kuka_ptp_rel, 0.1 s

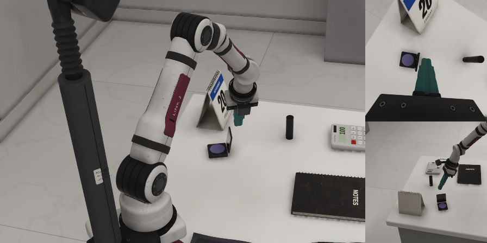R joints 61 37 102 32 31 96, 296 -392 99, 41 -14 -90, -32 -95 0, 0. Camera -878 290 1053, 75 -33 -57, -45 -89 -8

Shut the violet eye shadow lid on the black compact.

PTP_REL {A1 -0.12, A2 1.32, A3 0.71, A4 3.13, A5 -1.84, A6 -2.36}
